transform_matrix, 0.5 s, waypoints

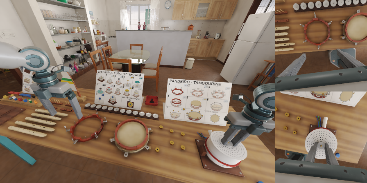R 452 -364 140, 0 0 -100, 0 -100 0, 30. L 419 397 237, 0 0 -100, 0 -100 0, 128. Base. Camera 142 13 585, 82 13 -55, 15 -99 0
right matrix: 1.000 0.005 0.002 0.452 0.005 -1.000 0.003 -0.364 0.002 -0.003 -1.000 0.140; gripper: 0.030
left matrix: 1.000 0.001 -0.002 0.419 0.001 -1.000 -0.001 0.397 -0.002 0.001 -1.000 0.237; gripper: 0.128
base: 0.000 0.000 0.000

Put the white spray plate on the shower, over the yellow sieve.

right matrix: 1.000 0.014 0.001 0.453 0.014 -1.000 0.002 -0.363 0.001 -0.002 -1.000 0.140; gripper: 0.040
left matrix: 1.000 0.001 -0.001 0.419 0.001 -1.000 -0.001 0.397 -0.001 0.001 -1.000 0.236
